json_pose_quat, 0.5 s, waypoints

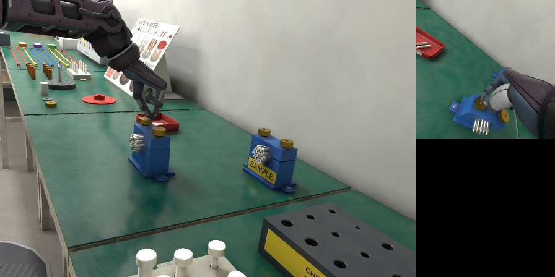R 539 -203 105, 2 1 -100, 97 26 2, 0, tips 13 42 100, 14 49 105, 5 38 53, -8 37 47, -18 35 43. Base. Camera 576 -932 312, 12 94 -32, 99 -9 11
{"arm": {"position": [0.539, -0.203, 0.105], "rotation": [0.003, 0.608, 0.794, 0.011], "gripper": 0.000, "thumb": [0.013, 0.042, 0.100], "index": [0.014, 0.049, 0.105], "middle": [0.005, 0.038, 0.053], "ring": [-0.008, 0.037, 0.047], "little": [-0.018, 0.035, 0.043]}, "base": [0.000, 0.000, 0.000]}

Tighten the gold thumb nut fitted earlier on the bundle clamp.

{"arm": {"position": [0.539, -0.203, 0.107], "rotation": [0.002, 0.608, 0.794, 0.011], "thumb": [0.014, 0.041, 0.101], "index": [0.015, 0.038, 0.102], "middle": [0.005, 0.038, 0.054], "ring": [-0.009, 0.037, 0.047], "little": [-0.017, 0.035, 0.043]}}
